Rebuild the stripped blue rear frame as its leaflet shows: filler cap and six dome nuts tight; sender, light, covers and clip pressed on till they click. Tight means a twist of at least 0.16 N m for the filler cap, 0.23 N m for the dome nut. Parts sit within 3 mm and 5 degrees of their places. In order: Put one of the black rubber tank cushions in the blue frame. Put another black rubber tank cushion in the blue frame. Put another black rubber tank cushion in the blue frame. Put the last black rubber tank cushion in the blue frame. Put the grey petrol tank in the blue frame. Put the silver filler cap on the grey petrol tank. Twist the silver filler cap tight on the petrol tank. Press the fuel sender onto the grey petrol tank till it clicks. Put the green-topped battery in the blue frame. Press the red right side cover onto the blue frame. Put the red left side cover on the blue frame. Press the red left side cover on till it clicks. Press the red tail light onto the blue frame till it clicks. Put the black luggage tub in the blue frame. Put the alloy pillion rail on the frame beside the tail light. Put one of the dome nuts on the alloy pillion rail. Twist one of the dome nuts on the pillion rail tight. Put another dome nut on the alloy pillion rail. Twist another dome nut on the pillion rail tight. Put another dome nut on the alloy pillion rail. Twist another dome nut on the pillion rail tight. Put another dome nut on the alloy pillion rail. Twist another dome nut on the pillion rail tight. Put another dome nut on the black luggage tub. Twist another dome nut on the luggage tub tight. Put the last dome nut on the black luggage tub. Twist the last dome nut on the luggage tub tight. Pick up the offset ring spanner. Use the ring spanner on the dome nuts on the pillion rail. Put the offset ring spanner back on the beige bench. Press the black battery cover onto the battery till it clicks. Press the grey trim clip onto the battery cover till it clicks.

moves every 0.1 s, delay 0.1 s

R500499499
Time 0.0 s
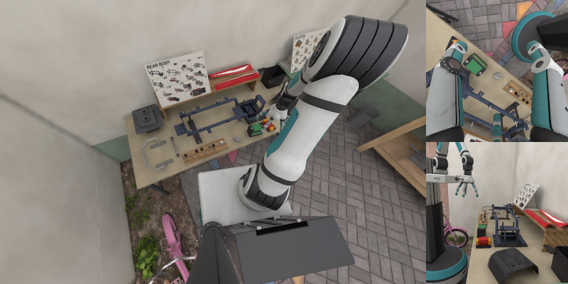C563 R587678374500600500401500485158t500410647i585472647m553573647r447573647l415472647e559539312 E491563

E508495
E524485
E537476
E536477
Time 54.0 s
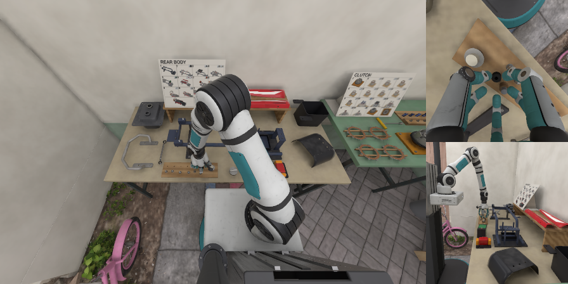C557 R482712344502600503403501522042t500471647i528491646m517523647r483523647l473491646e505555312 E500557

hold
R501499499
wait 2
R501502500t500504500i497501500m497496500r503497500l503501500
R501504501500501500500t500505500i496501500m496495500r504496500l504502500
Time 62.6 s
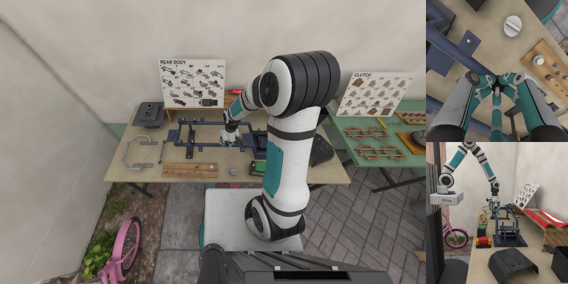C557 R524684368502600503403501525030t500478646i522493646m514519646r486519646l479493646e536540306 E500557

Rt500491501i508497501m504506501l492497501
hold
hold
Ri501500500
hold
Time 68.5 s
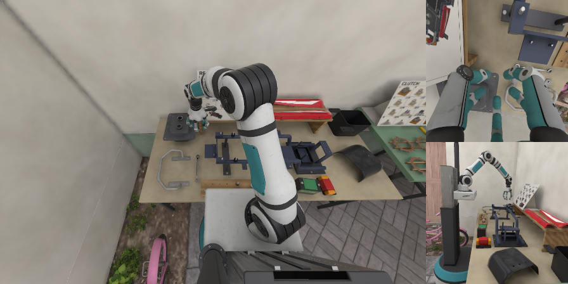C557 R477669393501600501432502427051t500466647i532490647m520527647r480527646l468490647e518551315 E500557

R453503521499470500500t500490500i511496500m507509500r493510501l489497500
R452508521500469501500t500489500i511496500m507509500r493510501l489497500
R454514520500470501500t500492500i508497500m506508500r494507500l492497500
R457519519500472501500m503505500l495498500
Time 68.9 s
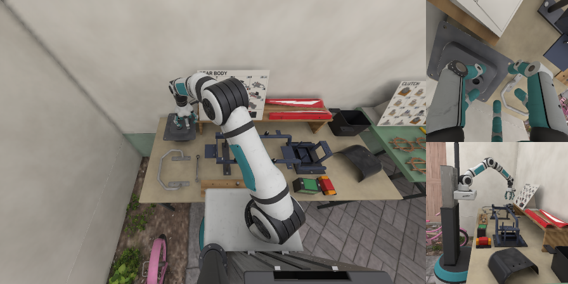C557 R457672402501600500471501404078t500453647i545485647m528538647r473538647l455486647e508564323 E500557

R465521515500478501500
R474520511500483501500
R485516506501490501500i501500500
R493513503501495501500
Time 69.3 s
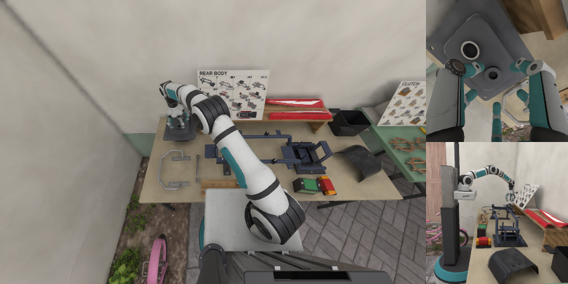C557 R443681408501600499501499400085t500450647i547484647m529541647r470541647l452485647e499582329 E500557

R498509501
R501506500
R501503499
hold
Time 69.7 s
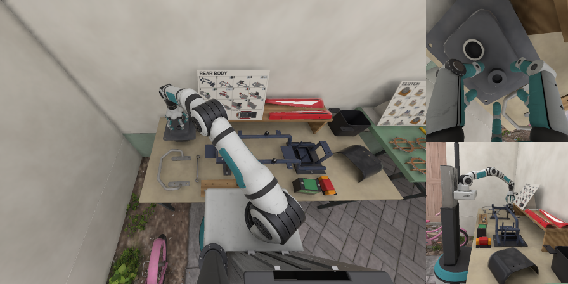C557 R442685409501600500503500400085t500450647i548484647m529541647r470541647l452485647e498587331 E500557

hold
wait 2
Rt500491500i497501500m498497500r502497500l504501500
hold
Rt500491500i497501500m498497500r502497500
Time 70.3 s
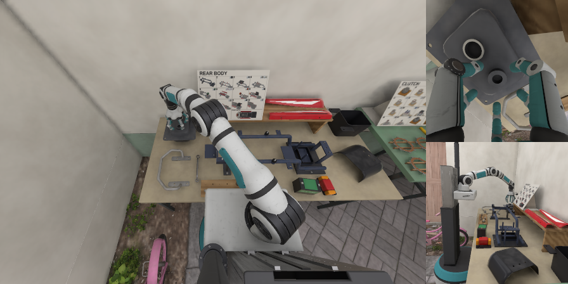C557 R442685409500600500503500400086t500445647i547485647m529540647r471540647l454485647e498587331 E500557

Rt500490499i497501500m498497500r502497500l504501500
Rt500490499i497501500m498497500r502497500l504501500
Rt500492499i497501500m498497500r502497500l504501500
Rt500495500i497501500m498497500r502497500l504501500
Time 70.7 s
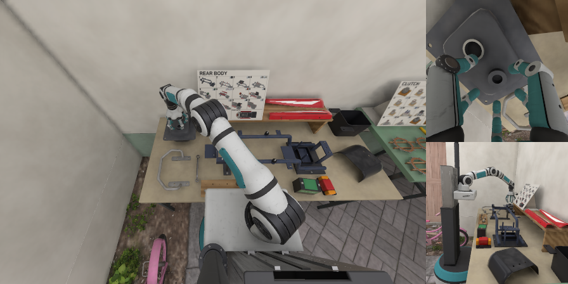C557 R442685409500600500503500400089t500433646i543486647m526536647r473536647l458486647e498587331 E500557

Ri497501500m498497500r502497500l504502500
Rt500498500i497501500m498497500r502497500l504502500
Rt500497500i497501500m498497500r502497500l504502500
Ri496501500m498497500r503497500l503501500
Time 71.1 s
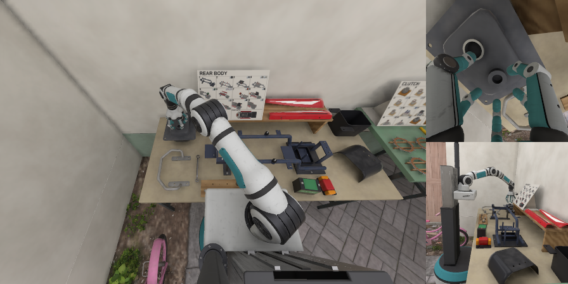C557 R442685409500600500503500400086t500429646i540487647m524533647r475533647l463488647e498587331 E500557

Rm498497500
Rt500498501i496501500r502498500
hold
Rt500498500
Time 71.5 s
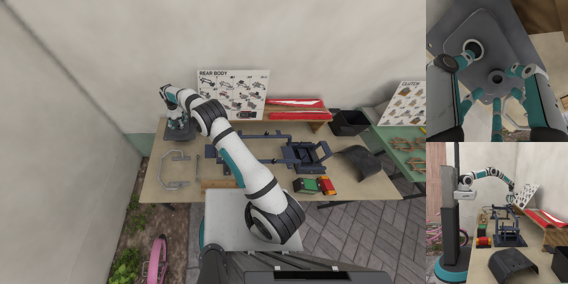C557 R442685409500600500503500400083t500426647i536488647m522530647r478530647l465489647e498587331 E500557

Rt500496500
hold
Rt500497500
Rt500497500
Rt500497500
hold
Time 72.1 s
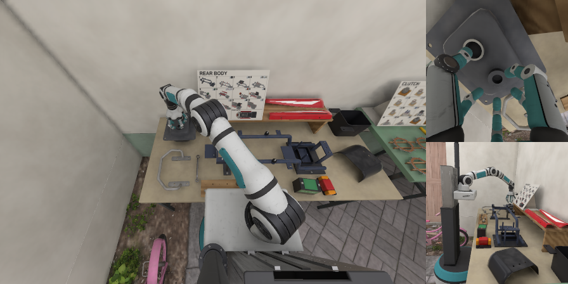C557 R442685409500600500503500400087t500419647i535489647m521530647r478530646l465489647e498587331 E500557

hold
R502502498t500503500
R503505498
R502509499t500502500
R501510500
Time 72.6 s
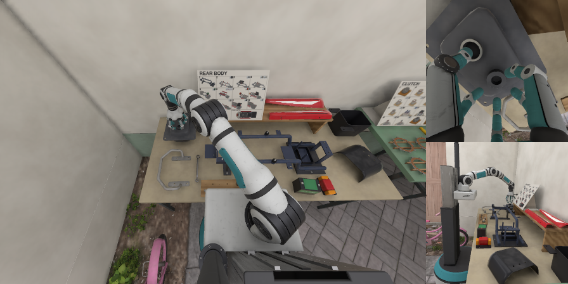C557 R442688409500600500503500400085t500422647i535489647m521530647r478530646l465489647e498588331 E500557

R501511499
R501510499
R501508498
R501504499
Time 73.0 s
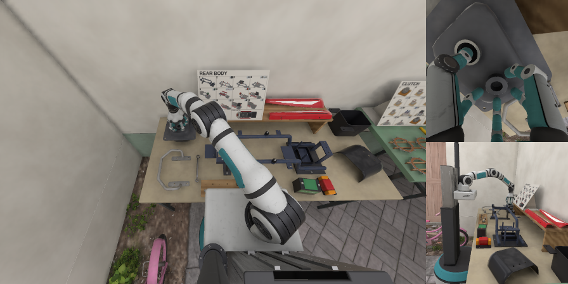C557 R442693409500600500503500400085t500422647i535489647m521530647r478530646l465489647e497591332 E500557

R501501499
hold
Rl500499500
hold
Rt500510500i498501500m499498500r501499500l502500500
Rt500514500i495502500m497496500r503496500l505502500
Rt500513500m497496500
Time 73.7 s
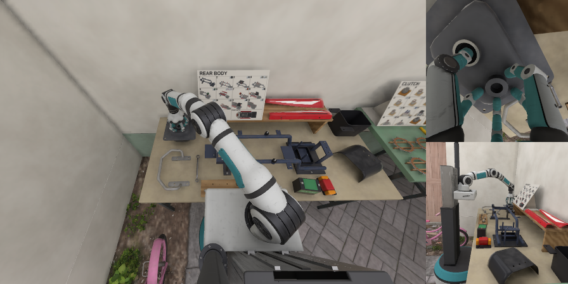C557 R442693409500600500503500400083t500424647i534489647m521530647r479529646l466489647e497591332 E500557

Rt500505500i495502500m497496500r503496500l505502500
Rt500503500i495502500m497496500r503496500l505501500
Ri495501500m497496500r503496500l505501500
Ri495501500m497496500r503496500l505501500
